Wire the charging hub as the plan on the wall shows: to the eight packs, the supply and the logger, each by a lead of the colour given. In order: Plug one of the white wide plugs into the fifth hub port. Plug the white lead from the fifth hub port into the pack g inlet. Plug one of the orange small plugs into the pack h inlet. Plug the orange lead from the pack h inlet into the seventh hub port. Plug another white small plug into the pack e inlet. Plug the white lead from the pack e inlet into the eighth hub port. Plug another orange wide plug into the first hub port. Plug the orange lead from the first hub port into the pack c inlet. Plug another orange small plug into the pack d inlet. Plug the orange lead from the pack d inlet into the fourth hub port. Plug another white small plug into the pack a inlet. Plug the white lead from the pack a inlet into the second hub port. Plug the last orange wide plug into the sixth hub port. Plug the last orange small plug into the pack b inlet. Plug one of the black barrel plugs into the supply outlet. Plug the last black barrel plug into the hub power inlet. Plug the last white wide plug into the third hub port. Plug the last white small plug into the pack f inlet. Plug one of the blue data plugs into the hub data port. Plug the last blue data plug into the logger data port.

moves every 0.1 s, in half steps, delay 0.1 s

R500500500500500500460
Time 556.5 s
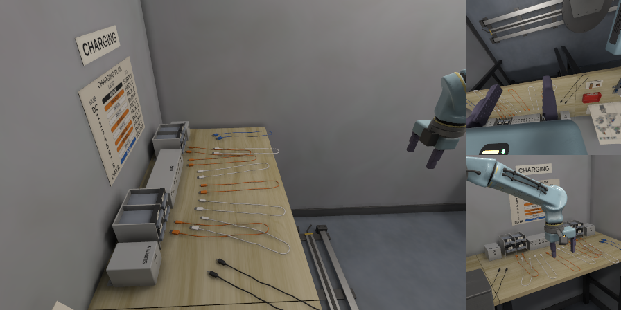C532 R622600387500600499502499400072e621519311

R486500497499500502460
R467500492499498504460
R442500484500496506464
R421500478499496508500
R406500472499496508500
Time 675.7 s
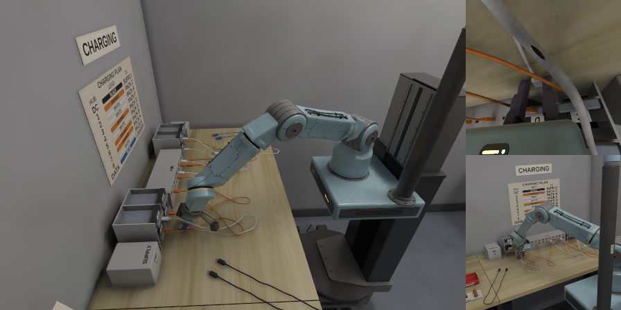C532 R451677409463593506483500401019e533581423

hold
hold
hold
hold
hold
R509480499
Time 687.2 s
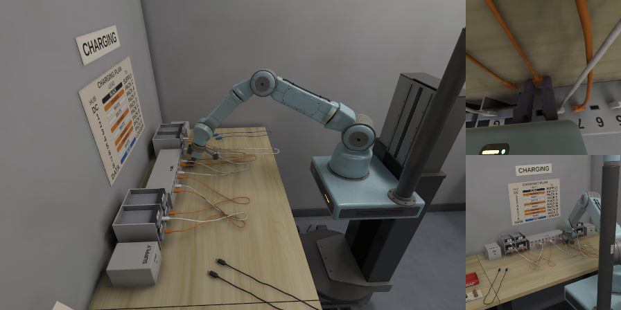C532 R447677505463593496510500401014e527577501

R525438503
R530428501
R528426489500502500500
R518436469
R502464439501506498500
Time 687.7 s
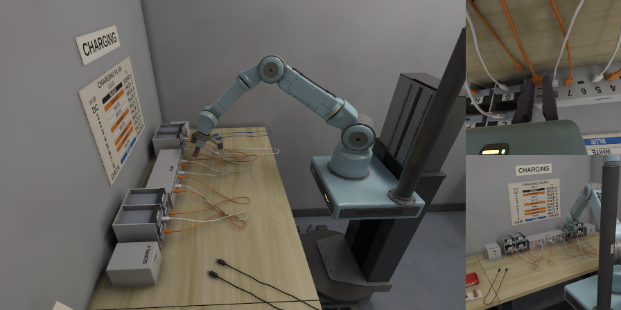C532 R454659503463593497509500400014e536560498

R488490418501508498500
R480508417500508500500
R480514441500506500500
R482520463500504500500
R483524478
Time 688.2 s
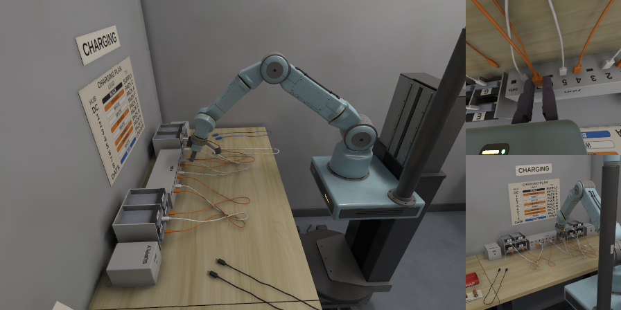C532 R450658486463593499503500400014e533560484

R484528492
R484528498
R485528501
R485526499
R492516499
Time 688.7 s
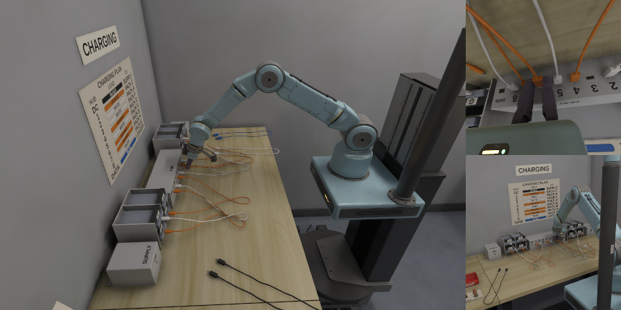C532 R446666484464593500503501400014e527568482

hold
hold
hold
R496498500500502500500
R491496501
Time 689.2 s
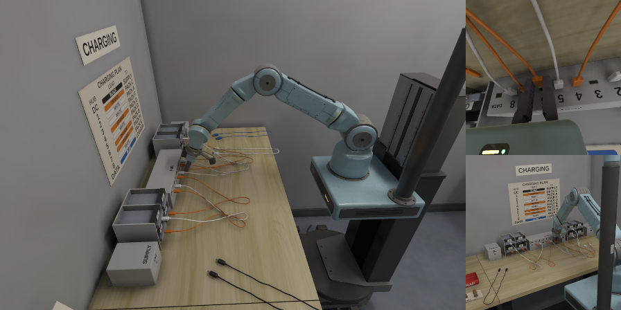C532 R444667484463593500502501400014e527569481

R489498500
R489498500
R489500500
R492502499
R492500499
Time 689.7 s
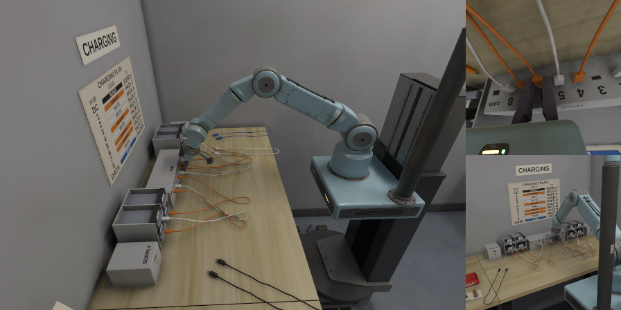C532 R442667484463593500502501400014e526570481

R489498500
R487498499499500502500
R485498501
R485498501
R483500500
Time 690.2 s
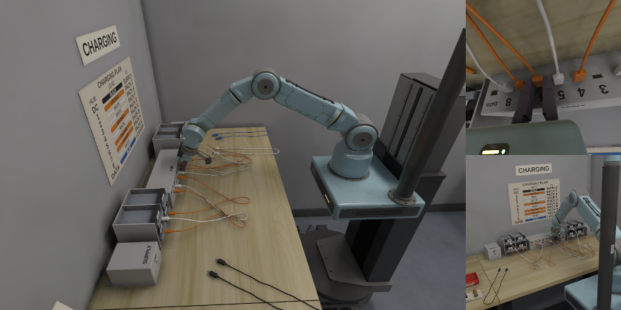C532 R441666484465594500501500400014e525572481

R485500501
R489498500
R487498501
R485498501
R483500500
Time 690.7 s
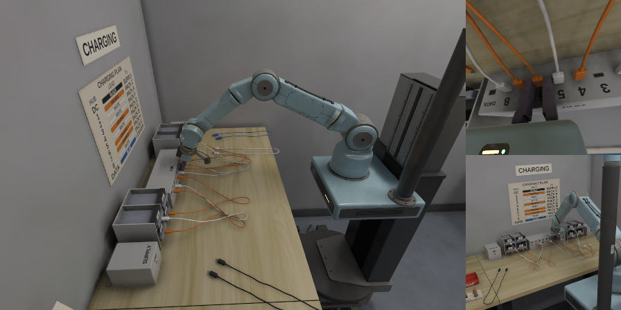C532 R440666483465594499501500400014e525573481

R498502499500500500500
R497500501501500503500
hold
hold
hold
hold
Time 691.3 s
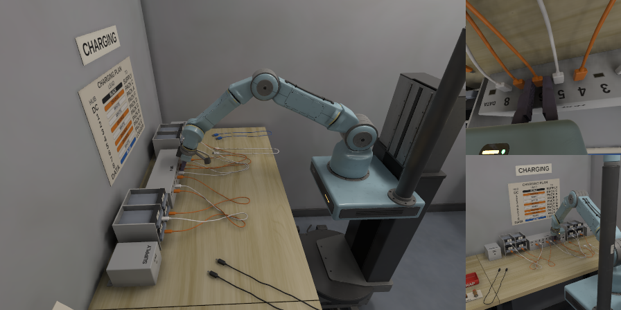C532 R440667483464593500501500400014e525573481

R497498501499498504500
R500498500
hold
R500498500502500501500
hold
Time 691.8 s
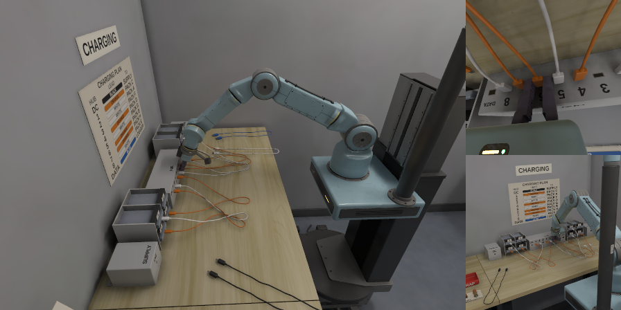C532 R440667484463593499502500400014e525572481

hold
hold
R502498501
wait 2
R503498499500500500510
R503498499500500500504
hold
R500500500
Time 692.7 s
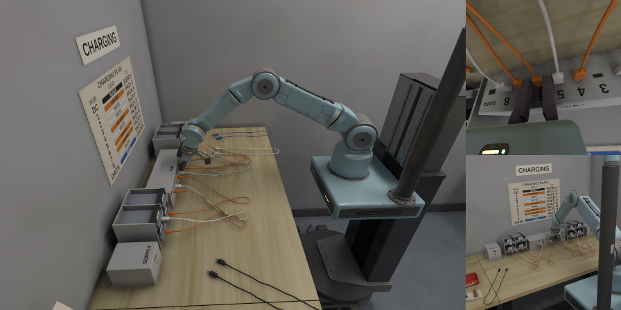C532 R440666483463593499502500400020e525572481

hold
hold
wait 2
R507484498
R515464499
R522446500
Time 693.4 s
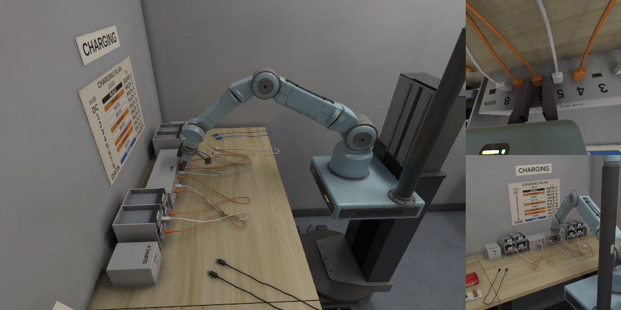C532 R441664483463593500502500400018e527568481

R525440501
R529432507
R531434518
R530458550500498500500
R528486579499494497500
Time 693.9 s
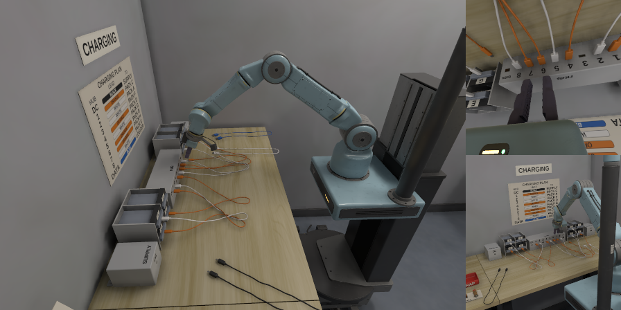C532 R448648485463593500502500400018e535557482

R526498594499494497500
R524500593500494500500
R526500589500494500500
R524502584500494500500
R512508558
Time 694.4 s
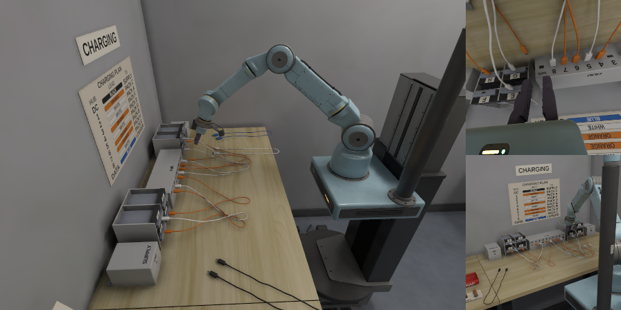C532 R456647511463593497508500400018e542554503

R502514533500498500500
R499510515
R500502504
hold
hold
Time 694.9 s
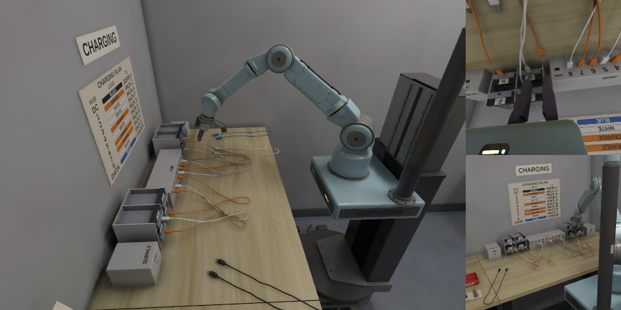C532 R457648517463593496510500400018e542556506

R494516500
R487532499500498500500
R484538498
R484536498
R484536498
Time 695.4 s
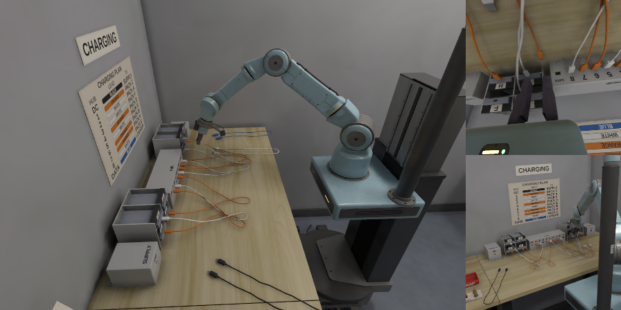C532 R455654517464593496510500401018e539560507

R485540499
R485538499
R485538499
R484538498
R485536499
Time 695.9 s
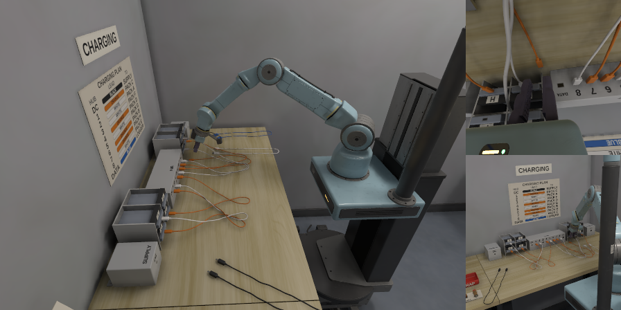C532 R450665517464593496510500401018e533571507

R486536497
R486536497
R486536497
R487532499
R491520501
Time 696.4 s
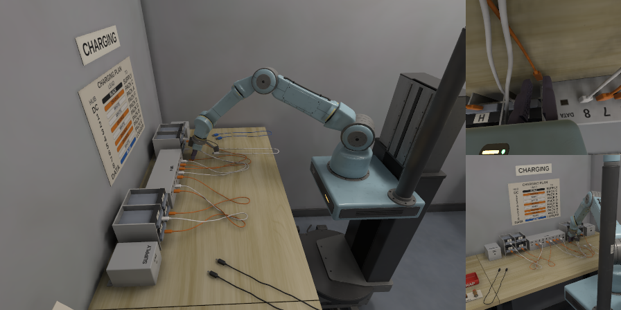C532 R446675516463593496510500401018e528579507

R497508503
R499500504
R499500504500500500482
hold
R500500500
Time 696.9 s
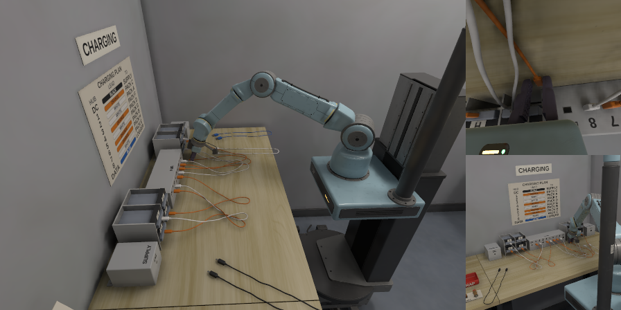C532 R445677517463593496510500401018e528580507

hold
hold
hold
hold
hold
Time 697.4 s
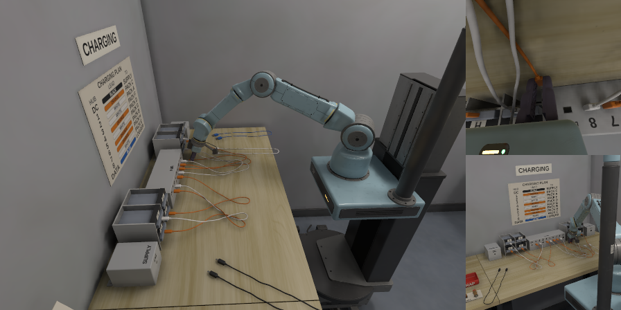C532 R445677517463593496510500401011e528580507

R508482501
R516460502
R525436503
R529426503
R533420502
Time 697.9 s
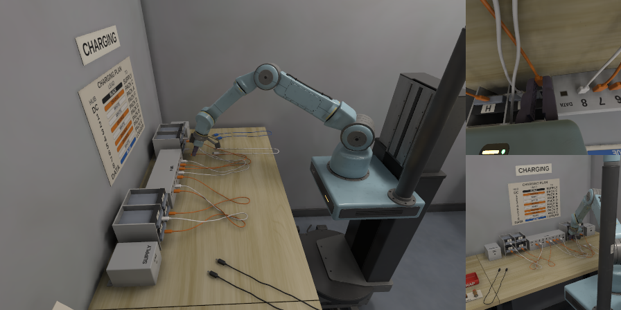C532 R449667517463593496510500401011e532573508

R532422499
R528428487
R522438465
R509464433499502497500
R496490409
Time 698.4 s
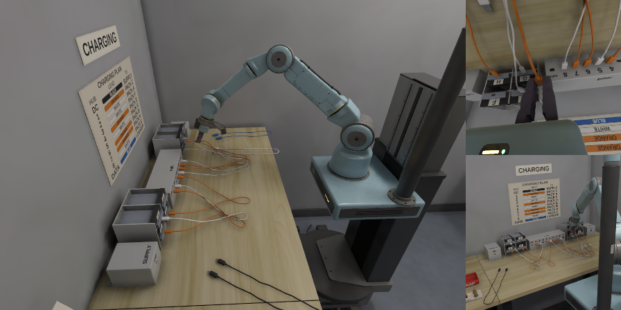C532 R457648512463593496510500400011e542556504

R490502398500502500500
R492500398
R492500398500502500500
R492500396500502500500
R492500398500502500500
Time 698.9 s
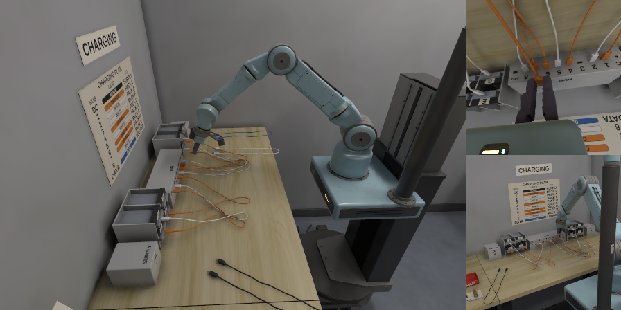C532 R455648484464593497508500400011e539552486

R491500396500502500500
R491500396500502500500
R492500396500504500500
R492500396
R494500399500502500500
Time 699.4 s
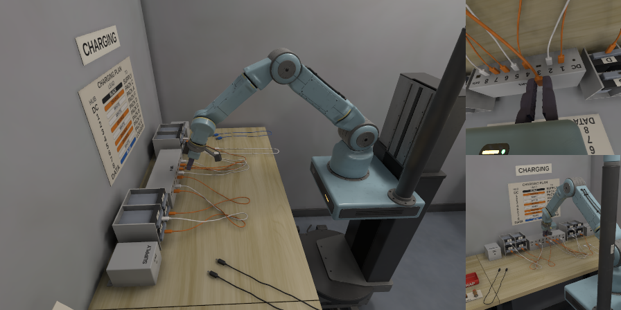C532 R452648456464593498505500400011e537553466

R492500396500502500500
R492500396
R492500398502502501500
R492502403
R489508421500502500500
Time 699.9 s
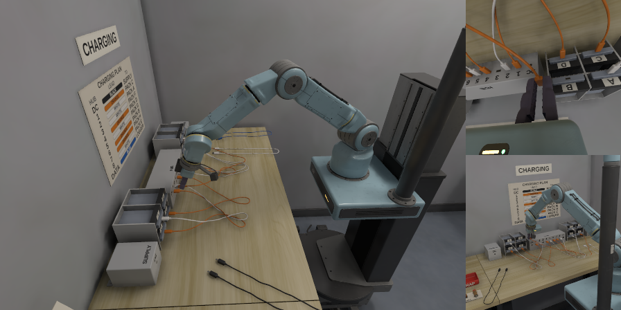C532 R450648428464593500503501400011e537558446

R486514447
R482522474
R482526491499500502500
R487520499
hold
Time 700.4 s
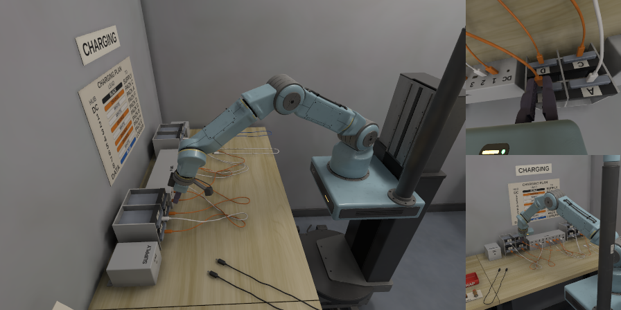C532 R446653418463593500502501400011e534567437

hold
hold
R496498500
R491498501500502500500
R489500500
R491500501
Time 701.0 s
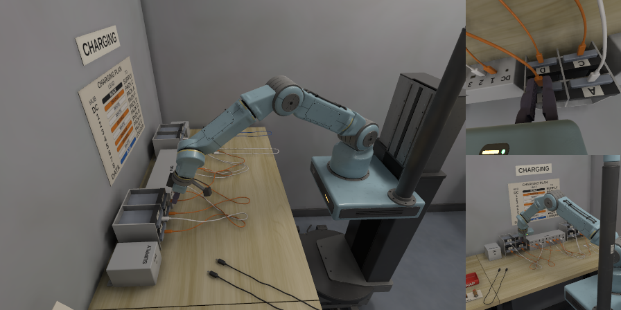C532 R445653418463593500502500400011e533568438

R491498501
R492500499
R490500498
R490500498
R487500499
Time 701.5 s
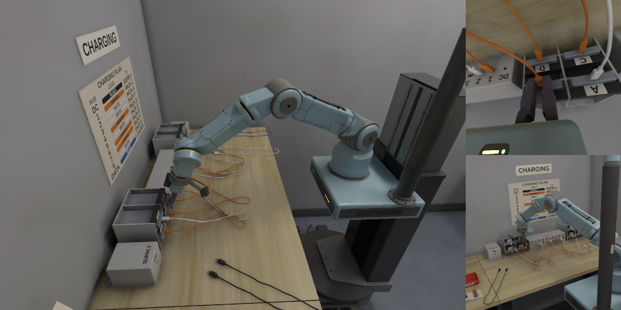C532 R443653418464593500501500400011e532570438

R485500501
hold
R485500501
R489500500
R487500499
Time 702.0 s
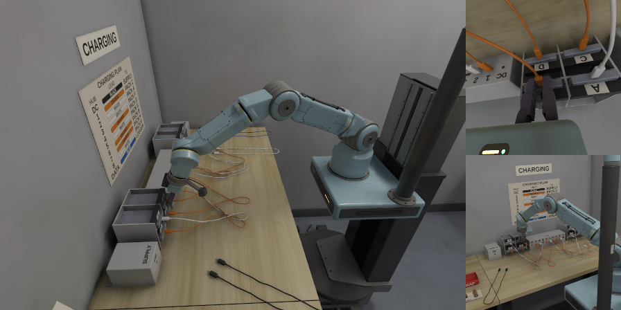C532 R441653418464593500501500400011e531572438

R485500501
R483500500
R498502499500500500500
R497502501499498502500
hold
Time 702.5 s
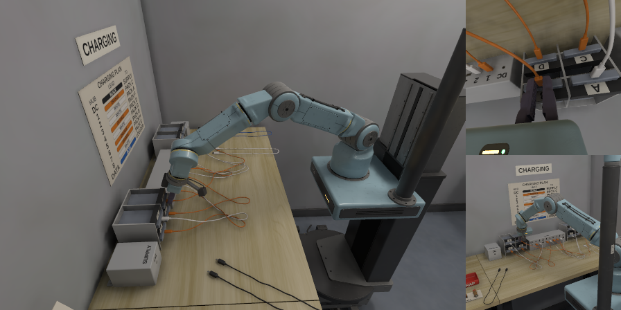C532 R441653418465594500501501400011e531572438

hold
hold
hold
R497500501500500504500
hold
R500500500
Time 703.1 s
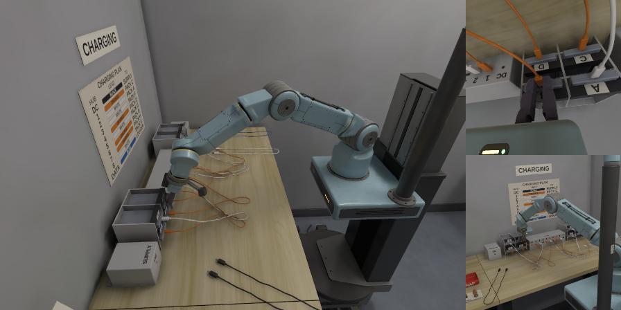C532 R441653418463593500502500400011e531571438

R500500500500500500500
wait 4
R502500501
hold
hold
R501500498500500500510
R501500498500500500504
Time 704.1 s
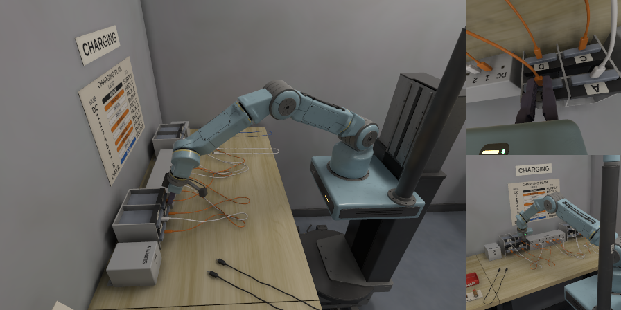C532 R441653418463593499502500400011e531571438

hold
hold
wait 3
R509482499
R515464499
R517458500
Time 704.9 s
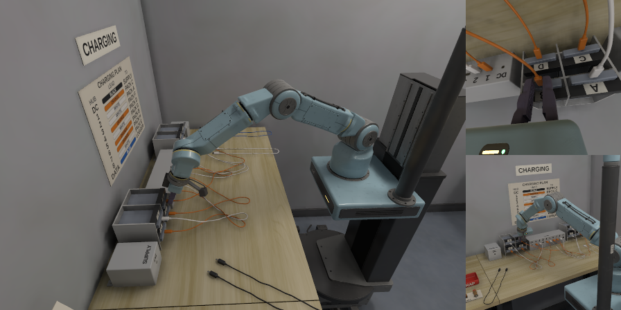C532 R442651417463593499502500400015e532570438

R513464499
R509480499
R504492501
hold
hold
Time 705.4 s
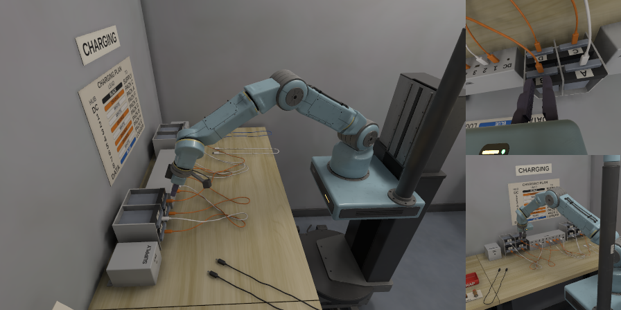C532 R445644417463593499502500400015e536564438

B500501500
B500509500
B500523500
B500537500
B500547501
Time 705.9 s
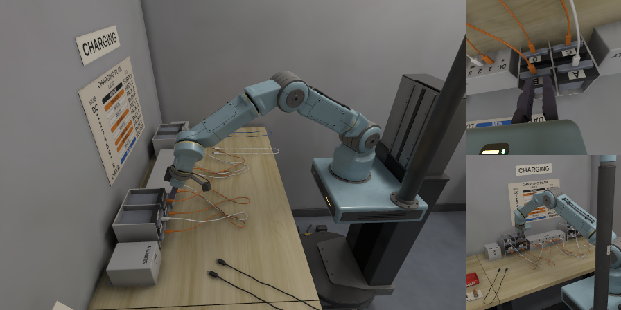C532 R445644411463593499502500400015e536564434

B499551501
B499549500
B500538500
B500524500
B500509500
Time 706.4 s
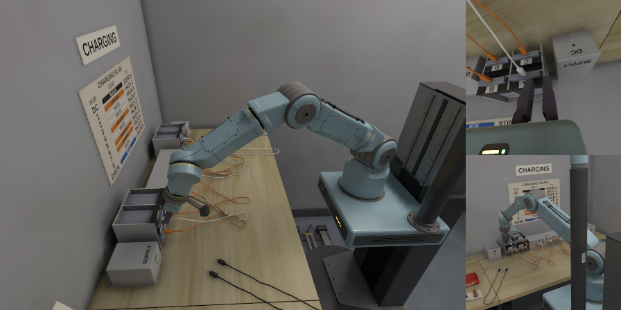C532 R446644386463593500502500400015e536564409

hold
R499500502
hold
hold
hold
R514500492500504500503
